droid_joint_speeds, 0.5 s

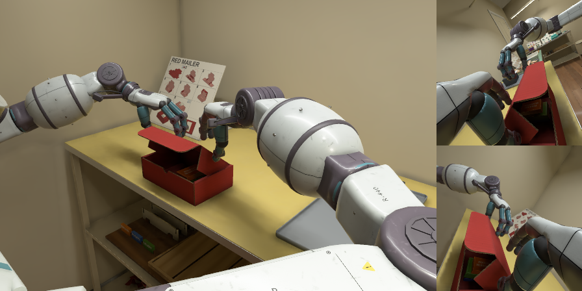R joints 129 36 -83 102 96 -37 1, 763 116 1002, 11 39 -92, 38 84 40, 60, tips 21 17 153, 30 96 155, 6 99 154. L joints 96 65 -44 95 122 -63 -45, 762 302 973, 13 -41 -90, -38 82 -42, 62, tips 21 -17 153, 30 -99 155, 6 -99 155. Torso joints 272. Base. Camera 141 -510 1377, 66 64 -40, 70 -72 0

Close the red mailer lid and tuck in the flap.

[0.36, -0.09, -0.13, 0.03, -0.34, -0.42, 0.93, 0.47, 0.000, -0.003, 0.000, 0.000, 0.002, 0.000, 0.000, 0.000, 0.000, -0.02, -0.01, -0.01, -0.01, 0.00, 0.01, -0.02, 0.49, 0.000, 0.000, 0.000, 0.000, -0.001, -0.002, 0.000, 0.000, 0.000, 0.012, 0.000, 0.000, 0.000]
